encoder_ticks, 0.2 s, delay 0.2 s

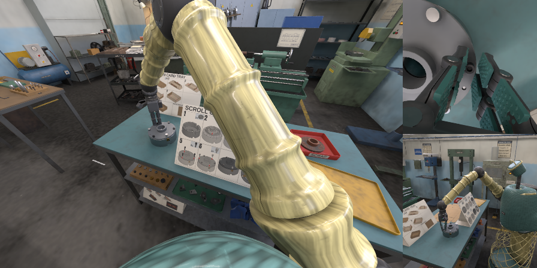R joints 134 -11 10 79 1 -53 107, 863 -11 84, 1 2 -100, 100 -5 1, 17. Torso joints 556. Base. Head -20 40. Camera 130 -30 554, 72 -27 -64, -35 -94 0
3567,1928,2163,2944,2063,1444,3260,17,556,0,0,2048,1816,2504

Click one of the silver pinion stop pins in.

3577,1928,2163,2945,2065,1436,3260,24,556,0,0,2048,1817,2504
